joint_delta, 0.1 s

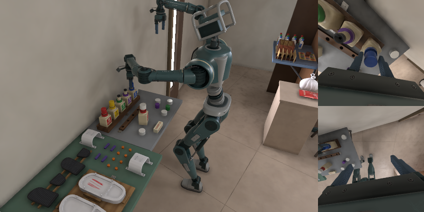R joints 141 27 -128 64 -47 102 -153, 505 -237 463, 0 0 -100, 0 -100 0, 110. L joints 87 24 -90 68 -93 88 -108, 570 138 147, 1 0 -100, 45 -89 0, 44. Torso joints 409. Base. Camera -225 1368 985, 34 -74 -58, -91 -42 1

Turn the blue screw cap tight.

R500500500499500500500500 L498501504503496504788500 B500500500
